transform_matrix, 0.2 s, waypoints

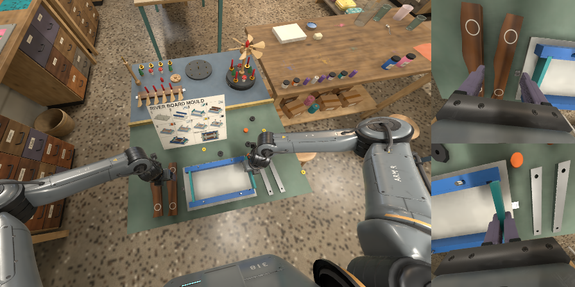R 354 -226 935, 0 0 -100, 0 -100 0, 11. L 388 218 942, 0 0 -100, -8 -100 0, 75. Base. Head -12 67. Camera 217 -12 1707, 38 -8 -92, -20 -98 0
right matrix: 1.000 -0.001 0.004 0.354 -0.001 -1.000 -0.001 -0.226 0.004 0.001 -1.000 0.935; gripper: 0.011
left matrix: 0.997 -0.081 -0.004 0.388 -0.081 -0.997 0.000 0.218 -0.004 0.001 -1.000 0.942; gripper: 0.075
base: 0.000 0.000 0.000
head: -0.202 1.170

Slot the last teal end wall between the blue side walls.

right matrix: 1.000 -0.001 0.003 0.355 -0.001 -1.000 0.000 -0.209 0.003 0.000 -1.000 0.929; gripper: 0.000
left matrix: 0.997 -0.078 -0.002 0.388 -0.078 -0.997 -0.001 0.218 -0.002 0.001 -1.000 0.942
